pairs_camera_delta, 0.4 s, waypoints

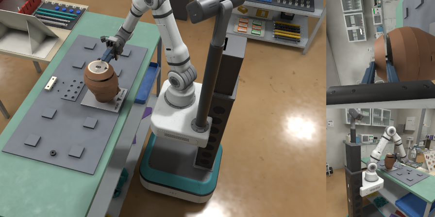R -282 -225 1503, -39 74 -54, 0 59 81, 25. Base. Camera 1293, 3 -61 -79

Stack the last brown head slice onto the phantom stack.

position x=+0 y=-1 z=-1 rotation rx=-0.3 ry=-0.1 rz=+0.1 grip=+10 | base forward=+0 left=+0 turn_left=+0.0
